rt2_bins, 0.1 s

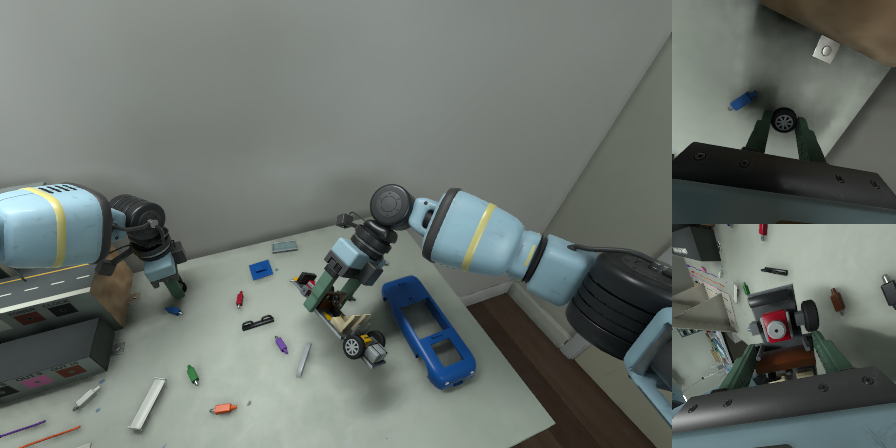R 475 19 108, -42 57 -71, 47 -54 -70, 75. L 578 360 16, 0 0 -100, 89 46 0, 33. Base. Head 0 42. Camera 170 0 574, 74 0 -67, 0 -100 0

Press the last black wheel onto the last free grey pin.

0 128 128 128 128 128 128 105 128 127 133 126 126 126 201 128 128 128 128 128
